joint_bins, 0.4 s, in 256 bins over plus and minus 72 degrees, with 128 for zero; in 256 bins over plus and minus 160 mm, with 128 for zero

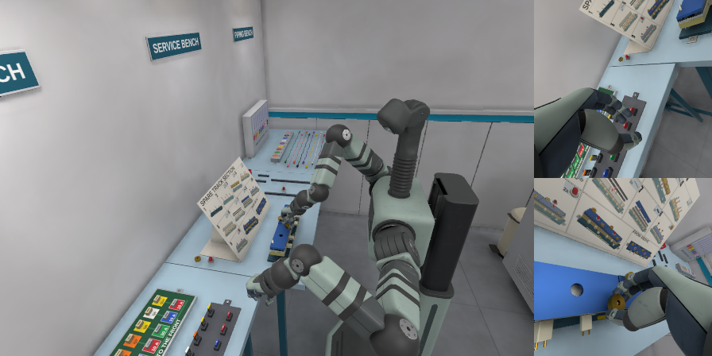R joints 142 -11 54 111 68 -19 60, 440 -48 86, 0 0 -100, 72 -69 0, 17, tips 12 23 104, 20 53 105, 5 53 105, -8 36 46. L joints 146 84 63 112 78 -14 -83, 428 374 152, 0 0 -100, -90 43 0, 24, tips 13 -21 104, 19 -57 105, 5 -57 105, -8 -34 55. Torso joints 671. Base. Camera 234 893 842, 26 -84 -48, -96 -26 -6

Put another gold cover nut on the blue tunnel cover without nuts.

119 122 130 110 146 112 139 13 125 111 134 130 136 131 128 136 131 128 128 128 128 128 128 128 128 128 128 76 128 128 128 128 128 128 128 128 128 128 128 128 129 128 128 128
